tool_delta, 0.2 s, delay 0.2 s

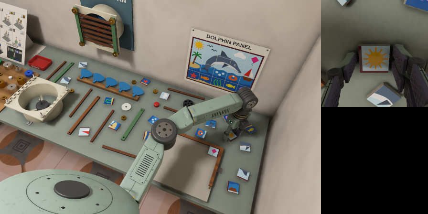R 369 1019 724, 0 100 0, 85 0 52, 54. Base. Camera 1040, 3 76 65, 100 -4 0

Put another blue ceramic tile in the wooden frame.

R500500500500500500485
